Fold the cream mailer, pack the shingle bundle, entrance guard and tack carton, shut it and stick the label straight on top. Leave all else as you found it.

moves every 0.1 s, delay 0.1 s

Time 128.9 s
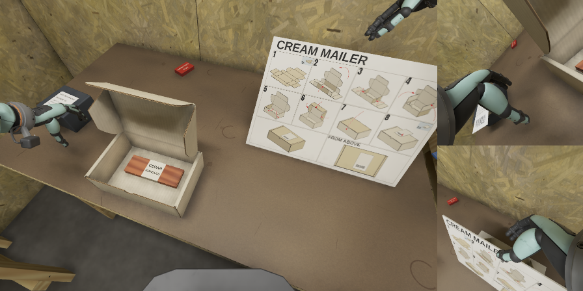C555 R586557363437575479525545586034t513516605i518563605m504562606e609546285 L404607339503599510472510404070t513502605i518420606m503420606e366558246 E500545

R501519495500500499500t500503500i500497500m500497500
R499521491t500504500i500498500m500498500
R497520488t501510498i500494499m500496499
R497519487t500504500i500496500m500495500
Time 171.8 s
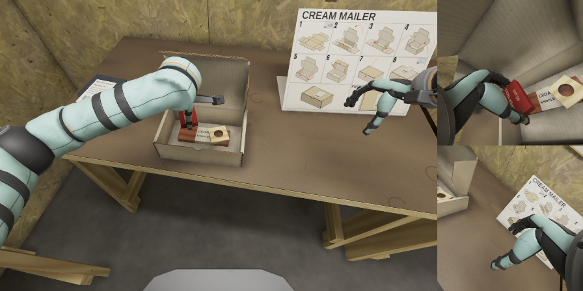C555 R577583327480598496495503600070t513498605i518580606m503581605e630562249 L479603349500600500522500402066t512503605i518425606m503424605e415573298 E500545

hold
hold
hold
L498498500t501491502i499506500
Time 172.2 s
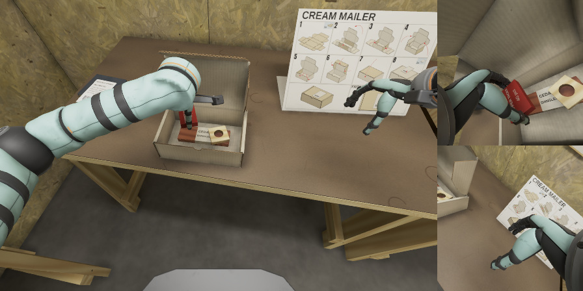C555 R577584327480598496495504600070t513498605i518580606m503581605e629562249 L479603349500600500522500402066t512503605i518425606m503424605e415573298 E500545

hold
L499499499
hold
hold
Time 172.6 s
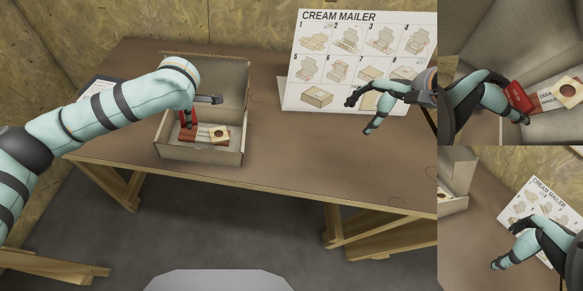C555 R577583327480598496495504600070t513498605i518580606m503581605e630562249 L479603349500600500522500402067t513504605i517425606m503424605e415573298 E500545

L499515502
L499532506
L499537505
L499536502
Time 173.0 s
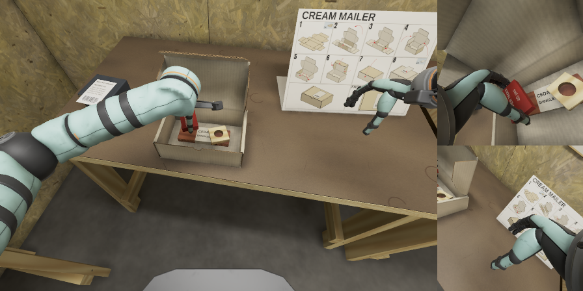C555 R577583327480598496495503600070t513498605i518580606m503581605e629562249 L479611351500600500522500402067t513504605i517425606m503424605e416577297 E500545

L499528499
L500518498t500493501i500505500m500503500
L499508499t500498500i500502500m500501500
L499501499t500501500i500499500m500499500
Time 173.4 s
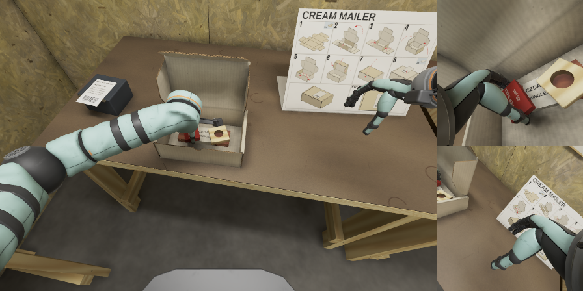C555 R577583327480598496495504600070t513498605i518580606m503581605e630562249 L479624351500600500522500402067t513504605i517425606m503424605e417583294 E500545

Lt500501500i500498500
Lt500501500i500498500m500498500
Lt500501500i500498500m500497500
Lt500502499i500493500m500493500
Lt500503499m500490500
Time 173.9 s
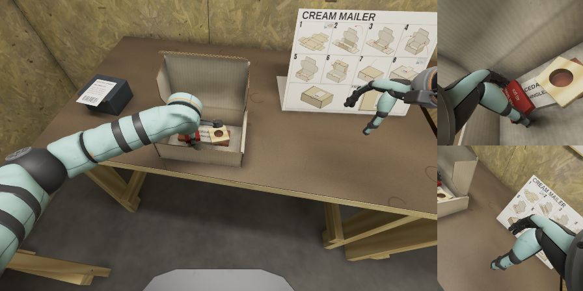C555 R577583327480598496495504600070t513498605i518580606m503581605e629562249 L479625352500600500522500402073t513507604i517421606m503421605e417583294 E500545

Lt500503499i500493499
hold
hold
Lt500499500i500499500
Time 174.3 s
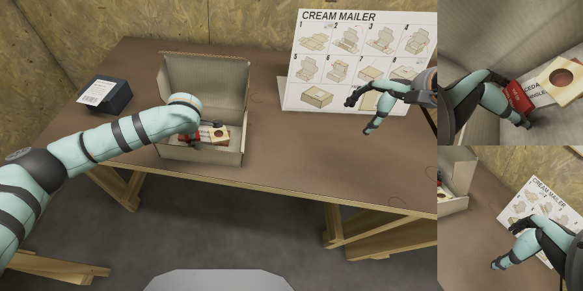C555 R577583327480598496495504600070t513498605i518580606m503581605e629562249 L479625352500600500522500402081t513509604i517413605m503412605e417583294 E500545

Lt500499500
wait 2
R477491507506503498500t500504500i500496500m500495500 L499485499t500501500
R454484516512506496500t500510500i500490500m500489500e483506541 L499471498
R446481520512506496500t500510500i500490500e474507552 L497464496
R446480521510506496500t500502500i500499500m500499500e468503555 L497462491
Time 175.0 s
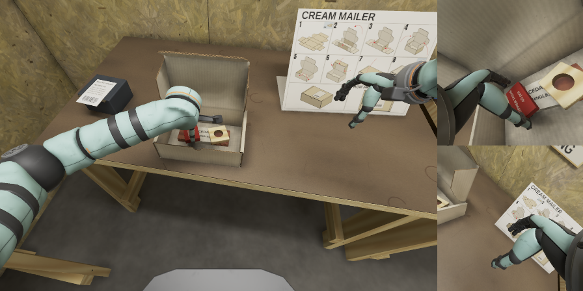C555 R567580332483598505500495600062t513502605i518576606m503576605e626563258 L478618351500600500522500402081t513510603i517414605m503412605e416581295 E500545

R447479520507505497500t500509500i500495500m500497500e461498555 L496462477
R448479519504505498500t500502500i500498500m500498500e456493553 L492466465t500494501i500502500m500502500
R448479520502505498500e451488550 L475476467498505499500t500492501i500504500m500505500
R447479521499504497500t500504499i500497499m500497499e446483545 L457487476496511498500i500503500
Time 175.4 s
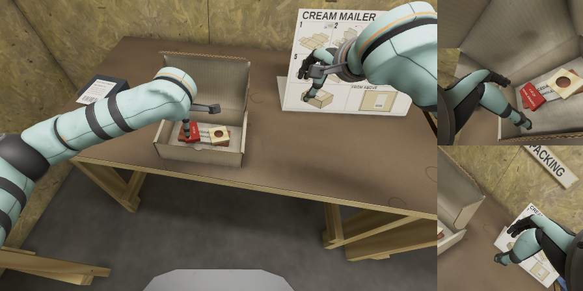C555 R545572342489598516508485599047t513510605i518569606m503571605e610561282 L477603342500600501522501402081t513508604i517414605m503412605e412575296 E500545

R447479522496503497500t501513498i500492499m500495499 L446497487496515498500m500505500
R447480523493503498500t500499500i500501500m500501500 L441502496499516498500i501498499
R449481524490503499500m500502500 L441500500503517499500i501497498
R452482526488502499500 L443495502506517500500t500498500i500493498
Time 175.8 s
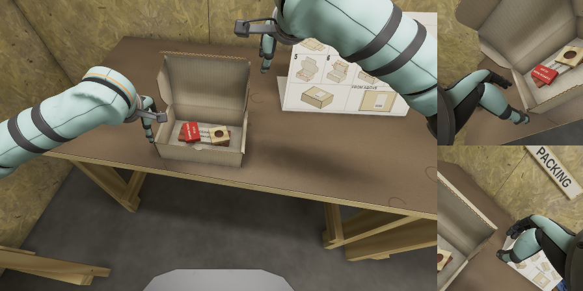C555 R522564353495599510513491599037t513517604i518565605m503567605e586551300 L455601336503600497501497400070t513502605i517421607m503418605e390574281 E500545

R459488529485501499500m500501500 L449491500508516500500t500494501i500496499m500502500e467493453
R465495531484501499500 L454489497509514501500t500501500i500497498m500501500e474491456
R475498523488500500500 L466491497507510501500i500499499e483491468
R490500509495500501500 L485494498504505501500i500498499
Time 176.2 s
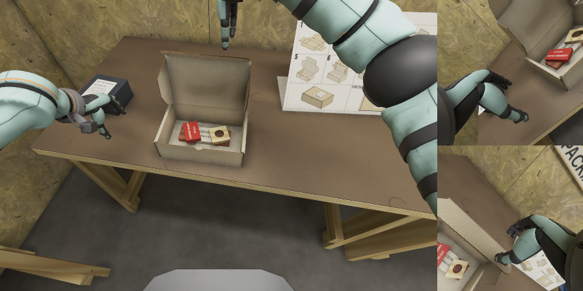C555 R503559365498599488516513598048t513509605i518569606m503570605e557540305 L432598337503600507477508403067t513499605i517419607m503420605e373570260 E500545

R501501501499500501500
R505500500
hold
Lt500496501i500494499m500501500
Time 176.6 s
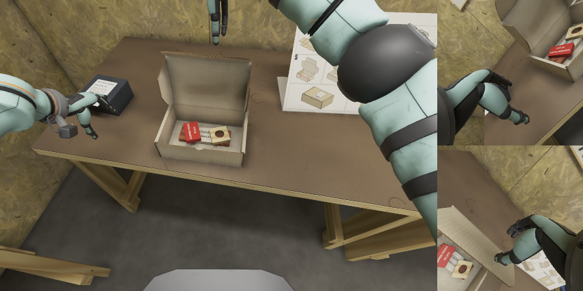C555 R501559368498598482516518597048t513509605i518569606m503570605e550538305 L428597338503599511473511404069t513502605i517421607m503420605e371569256 E500545

Lt500492501i500497499m500502500
L500499498t500488501i500501500m500504500
L501499498
L502499498t500507499i500500499m500498500
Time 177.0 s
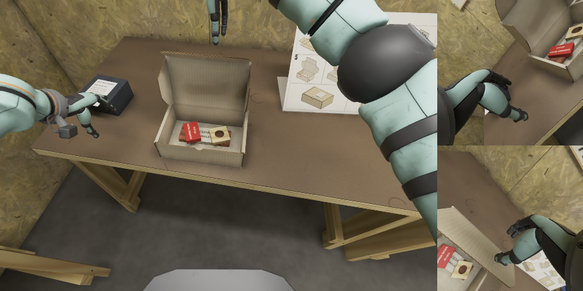C555 R501559368498598483516517597048t513509605i518569606m503570605e550538305 L428597337503599511473511404063t513495606i517419606m503422605e372569256 E500545

Li501497499
Li500498499
Li500500499
R501500498
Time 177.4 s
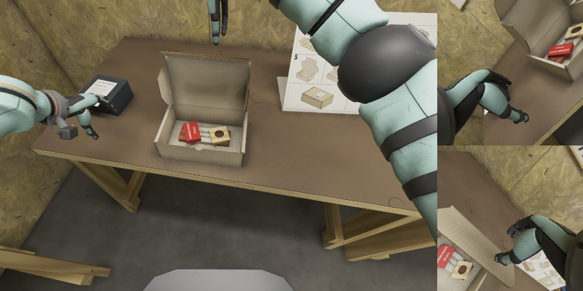C555 R501560368498598483516518597048t513509605i518569606m503570605e550538305 L428597337503599511473511404069t513501605i518418606m503420605e371569256 E500545

R503510496
R504520494
R502520489501500501500
R500515482502500500500
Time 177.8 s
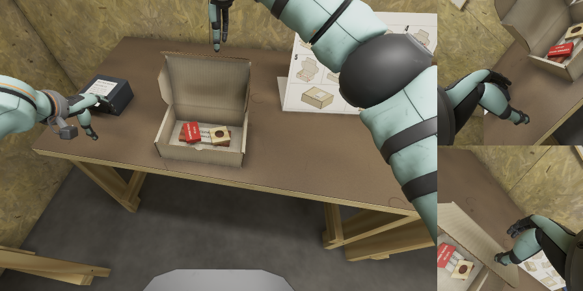C555 R501566367497599483516517597048t513509605i518569606m503570605e555543306 L428597337503599510473511404070t513502605i518419605m503420605e371569256 E500545

R498512477502500500500
R498511476502500500500
R498512477502500500500t500500499
R498514478502500500500
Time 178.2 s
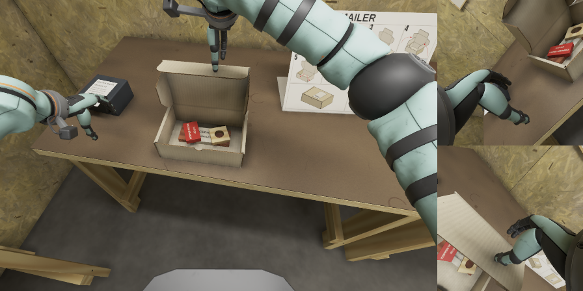C555 R500572358497599487516513598048t513509605i518569606m503570605e561548306 L428597337503599511473511404070t513502605i518419605m503420605e371569256 E500545

R498516479502500499500e507515499
R498516480503500499500
R499519485504500499500
R500521489505500499500
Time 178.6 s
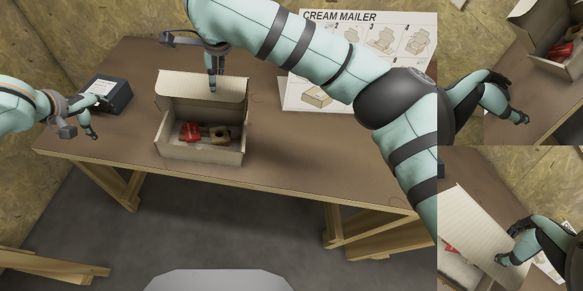C555 R498578350498600491516509598048t512509604i518569606m503570605e563552305 L428597337503599510473511404070t513502605i518419605m503420605e371569256 E500545

R500522487509500499500t500501501 L501498499
R499522484515500498500
R498523480521500497500
R498525477525500496500
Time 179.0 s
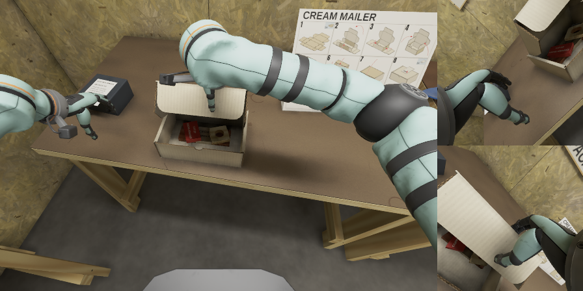C555 R498589344502600510516490598050t512507604i518570606m503570605e567561304 L428597337503599511473511404070t513502605i518419605m503420605e371569256 E500545

R498528477528500496500t501506500i500497500m500499500
R497529478529500496500t501509500i500495500m500498500
R498528481527500496500e490543485
R498524484522500497500t500507500m500497500e493542482
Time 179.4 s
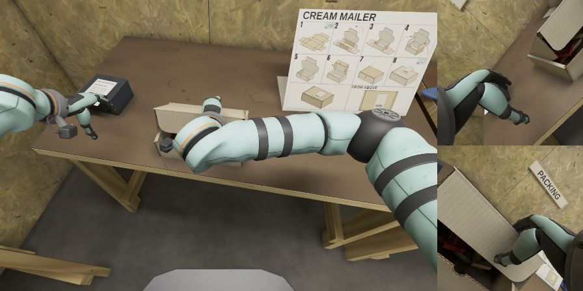C555 R496600336508587549514450586049t513508605i518570606m503570605e564576299 L428597337503599511473511404070t513502605i518419605m503420605e371569256 E500545

R499511490502500500500
R500499495481500503500t500505499
R501496497471500504500
R501498498470500504500i500494499m500495499e501495503
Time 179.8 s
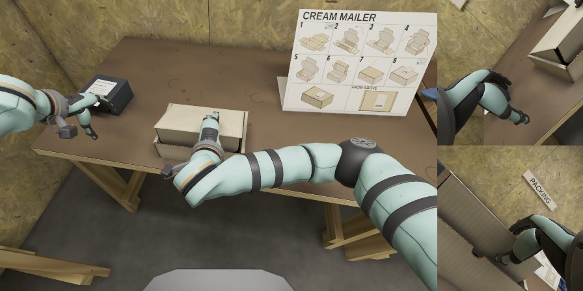C555 R496605332507587548514452586048t513510605i518570606m503570605e564582296 L428597337503599511473511404070t513502605i518419605m503420605e371569256 E500545

R501504498473500504500t500505500m500496500
R501509498478500503500t500505500i500495500m500495500
R500511497484500502500t500505500m500496500
R500511498490500502500t500503500i500498500
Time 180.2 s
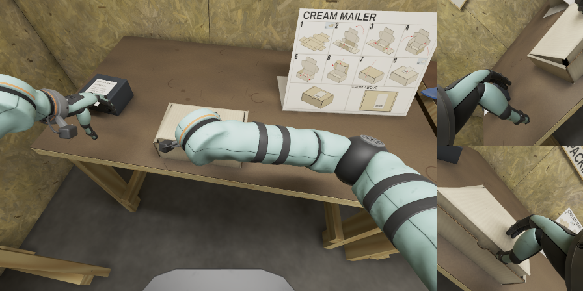C555 R495608330501600506516494599039t513515604i518565605m503567605e564581297 L428597337503599510473511404070t513502605i518419605m503420605e371569256 E500545

R501506499t500495500i500504500m500501500
Rt500492500i500507500m500505500
Rt500492500i500507500
Rt500496500i500507500m500505500
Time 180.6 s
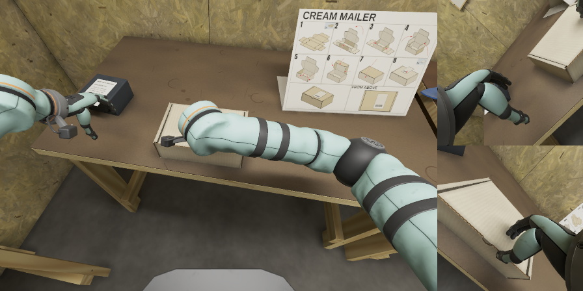C555 R495610330499600500516500599040t513513604i518565605m503566605e565582297 L428597337503599511473511404070t513502605i518419605m503420605e371569256 E500545

Ri500507500
Rm500503501 Le505514501
Rm500503501 Le511528502
Ri500504500 Le514533503
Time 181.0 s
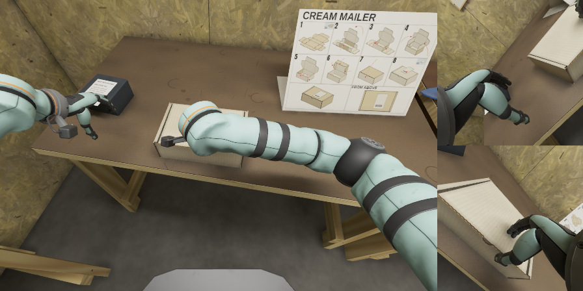C555 R495610330499600501516500599049t513509604i518571605m503570605e565582297 L428597337503599510473511404070t513502605i518419605m503420605e373575256 E500545

Le514529503
Ri500501500
hold
Ri500499500
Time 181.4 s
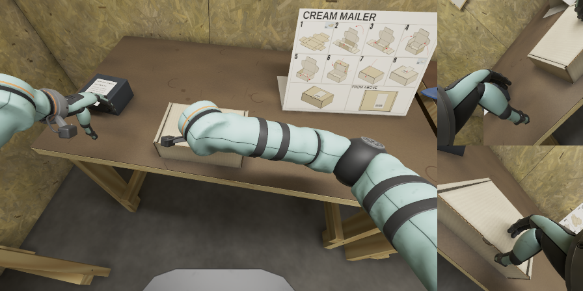C555 R495610330500600501516499599050t513509604i518573605m503569605e565582297 L428597337503599510473511404070t513502605i518419605m503420605e377582257 E500545

Rm500503501
Ri500498500
R504496500499499500500 L496498501503500499500t500497500i500505500m500504500
R511484503498494500500i500497500 L481497506512500496500t500491500i500511500m500509500e502518479
R522473507497487501500t500504500i500496500m500496500 L467496510520501494500t500489500i500513500m500512500e505529465
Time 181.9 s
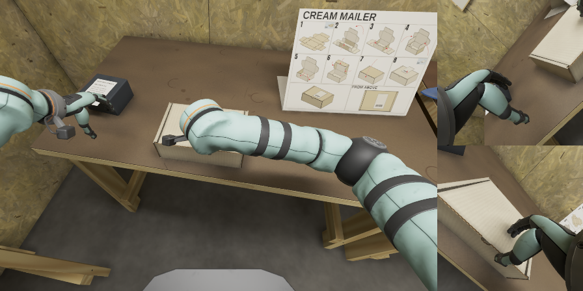C555 R496609330500600499514501599050t513509604i518571605m504572606e565582296 L426597338505599515473516405066t513500605i517422605m503422605e377582255 E500545

R537475511494479502500t500510500i500491500m500489499 L461495510524501494500t500489500i500513500m500512500e509530463
R549482515492472503500t500511500i500488500m500488499 L460495510525500494500t500489500i500512500m500512500
R554485518491469504500t500503500i500498500m500500499 L461496511524500494500t500490500i500505500m500510500
R554485519491469503500t500498500i500499500m500499500 L460498512524500494500t500491500i500505500m500505500
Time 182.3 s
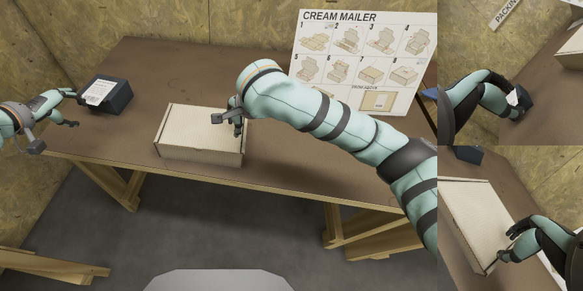C555 R513600336498599489479510597031t513517604i518561605m504562605e583578294 L410595345516587547475550417037t513487605i517438605m503437605e379594240 E500545

R552485519492469503500t500502500i500497500m500496500e529494487 L459498513525499494500t500500499i500502500e513516490
R545487515493472503500m500496500e517495492 L463498511522499495500t500501500i501500500m500501500e515517499
R525492508497484501500t500504500m500496500 L479498505513499497500t499500500i500499500e511511503
R508497502499495500500t500506499i500496499 L494498501t500495500i500502500m500502500
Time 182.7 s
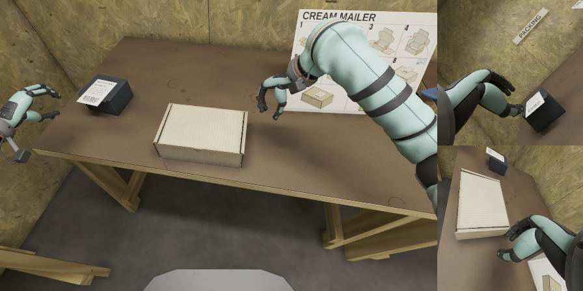C555 R534594342500597477440518578028t513518604i518559605m504560605e597576288 L394594351523566572481575437031t513484604i518440605m503441605e384601235 E500545

Rt500499500i500500501m500500501 Lt500499500i499500500m500501500
R500499498t500502500i500498500m500499500 Lt500498500i500501500m500501500
Rt500499500i500502500 Lt500495499i500503499m500502499
Ri500501500 Lt500499500i501500500m501500500
